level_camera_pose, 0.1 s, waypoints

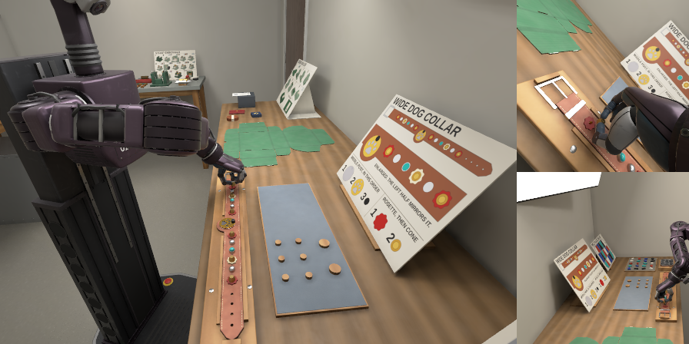R -90 424 703, 0 100 0, 97 0 25, 2, tips 14 28 91, 15 49 92, 5 36 58, -8 34 51, -18 34 46. Camera 1339, -2 48 88, 100 4 0
R478606426500600500597500525002t500500500i500500500m500500500r500500500l500500500

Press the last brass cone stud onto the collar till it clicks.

R477607427500600500597500525000t500503498i501497498m500500501r500499501l501499500
